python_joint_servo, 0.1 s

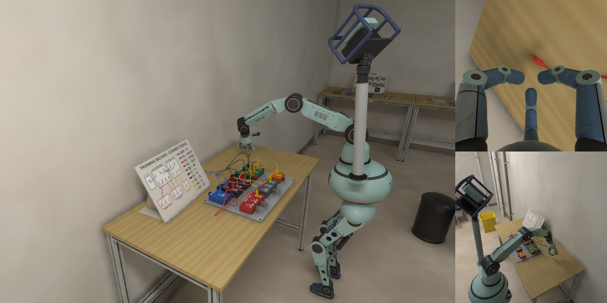R joints -12 56 62 -41 62 -67, 653 3 903, 13 -54 -83, -16 81 -56, 22, tips 0 -19 133, 17 9 133, -16 9 133. Torso joints 290. Base. Camera -214 1653 1661, 49 -78 -39, -85 -53 0
arm.servo_j([-0.215, 0.973, 1.082, -0.716, 1.081, -1.174])
arm.gripper.move(0.022)
arm.move_thumb(0.000, -0.019, 0.133)
arm.move_index(0.017, 0.009, 0.133)
arm.move_middle(-0.016, 0.009, 0.133)
torso.move(0.290)
base.move(0.000, 0.000, 0.000)

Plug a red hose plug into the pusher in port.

arm.servo_j([-0.220, 1.051, 1.059, -0.758, 1.048, -1.158])
arm.move_middle(-0.017, 0.009, 0.133)
